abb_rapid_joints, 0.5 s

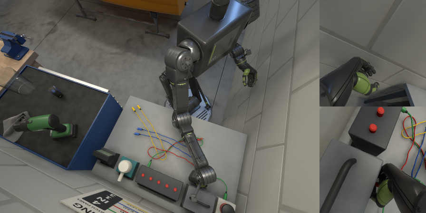R joints 27 17 17 77 2 -101 141, 509 -451 28, 63 8 -77, -72 -30 -62, 1, tips 14 35 106, 18 58 109, 7 45 63, -11 43 55, -22 42 51. L joints -55 14 -2 137 -9 -20 100, 273 187 80, 61 -66 -44, -66 -73 19, 27, tips 15 -26 124, 21 -68 126, 4 -68 126, -12 -68 122, -28 -71 109. Torso joints 474. Base. Camera 346 -519 954, -34 19 -92, 62 78 -7
T_ROB_R: MoveAbsJ [26.9,17.0,17.1,76.7,1.9,-101.2,141.2], vmax, fine, tool0;
T_ROB_R: g_MoveTo 0.8;
T_ROB_R: Set_thumb [13.6,35.5,105.5];
T_ROB_R: Set_index [18.1,57.7,109.5];
T_ROB_R: Set_middle [6.6,44.8,62.7];
T_ROB_R: Set_ring [-10.6,43.2,55.3];
T_ROB_R: Set_little [-22.0,41.9,50.7];
T_ROB_L: MoveAbsJ [-54.6,13.9,-1.9,136.9,-9.1,-20.1,99.7], vmax, fine, tool0;
T_ROB_L: g_MoveTo 26.8;
T_ROB_L: Set_thumb [15.0,-26.0,124.3];
T_ROB_L: Set_index [21.0,-67.8,125.6];
T_ROB_L: Set_middle [4.1,-67.8,125.6];
T_ROB_L: Set_ring [-12.4,-68.2,121.7];
T_ROB_L: Set_little [-27.6,-70.6,109.2];
Set_torso [474.0];
Set_base [0.0,0.0,0.0];

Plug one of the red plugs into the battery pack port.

T_ROB_R: MoveAbsJ [26.0,16.4,17.1,78.7,1.4,-101.5,141.7], vmax, fine, tool0;
T_ROB_R: g_MoveTo 0.0;
T_ROB_R: Set_thumb [20.2,54.4,94.1];
T_ROB_R: Set_index [23.4,37.1,94.6];
T_ROB_R: Set_middle [6.6,44.8,62.8];
T_ROB_R: Set_ring [-9.9,42.6,55.7];
T_ROB_R: Set_little [-21.3,41.9,50.9];
T_ROB_L: MoveAbsJ [-54.7,13.9,-1.9,136.9,-9.1,-20.0,99.7], vmax, fine, tool0;
T_ROB_L: g_MoveTo 26.9;
T_ROB_L: Set_thumb [15.1,-25.7,124.4];
T_ROB_L: Set_index [20.9,-68.6,125.4];
T_ROB_L: Set_middle [4.1,-67.2,125.1];
T_ROB_L: Set_ring [-12.5,-68.2,121.7];
T_ROB_L: Set_little [-27.4,-70.0,109.2];
Set_base [0.4,-0.4,0.0];
